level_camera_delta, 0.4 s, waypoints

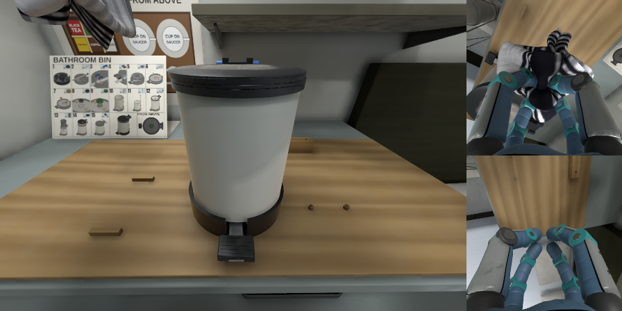R 267 -115 258, -1 98 20, 77 -12 63, 13, tips 0 -13 123, 13 0 123, 0 13 123, -13 0 123. L -195 -85 268, -1 100 1, -98 -1 21, 8, tips 0 11 121, 13 0 120, 0 -11 121, -15 0 121. Base. Head 0 32. Camera 272, 0 52 85, 100 0 0

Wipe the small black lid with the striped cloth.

R500500500500500500501t500499500i500500500m500500500r500500500 L597480490500529500492t500470474i462500463m500538461r539500462 B500500500
